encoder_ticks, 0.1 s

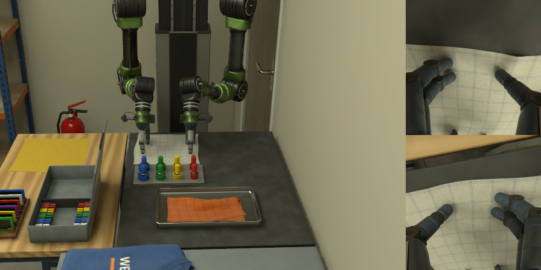R joints -13 -15 131 -11 -78 -165, 403 -166 837, -1 0 -100, -100 7 1, 57, tips 0 -38 145, 12 38 147, -12 33 147. L joints -38 -5 122 -22 -83 -148, 407 18 837, -1 0 -100, 100 -4 -1, 58, tips 0 40 146, 12 -37 147, -12 -33 147. Torso joints 577. Base. Camera 2284 -63 1868, -88 6 -46, 6 100 2
1900,1875,3537,1925,1164,176,57,0,-38,145,12,38,147,-12,33,147,1620,1989,3433,1802,1102,360,58,0,40,146,12,-37,147,-12,-33,147,577,0,0,2048

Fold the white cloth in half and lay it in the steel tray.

1900,1873,3531,1925,1169,177,56,0,-39,146,12,39,147,-12,29,147,1621,1989,3427,1802,1107,362,35,0,22,142,12,-23,144,-12,-19,144,576,0,0,2048
